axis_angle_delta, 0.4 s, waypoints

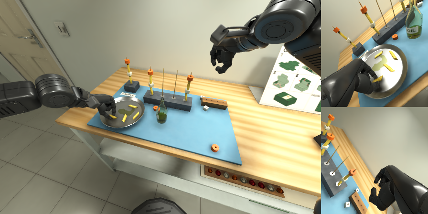R 517 -273 236, 23 -17 -96, 97 2 23, 5, tips 17 33 106, 18 61 108, 7 44 74, -10 40 66, -21 39 59. L 512 157 35, -3 -5 -100, -86 51 0, 1, tips 15 -35 125, 16 -58 126, 7 -44 72, -10 -40 64, -21 -39 58. Base. Head -8 35. Camera 162 -12 408, 71 -11 -70, -14 -99 2

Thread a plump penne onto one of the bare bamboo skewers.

right position: 0.0 0.0 0.0; gripper: 0.5; thumb: 0.0 -0.1 0.0; index: 0.0 0.0 0.0; middle: 0.0 0.0 0.0; ring: 0.0 0.0 0.0; little: 0.0 0.0 0.0
left position: 0.1 0.0 2.7; gripper: 0.0; thumb: 0.0 -0.2 0.0; index: 0.0 0.3 -0.1; middle: 0.0 0.0 0.0; ring: 0.0 0.0 0.0; little: 0.0 0.0 0.0
base: 0.0 0.0 0.0
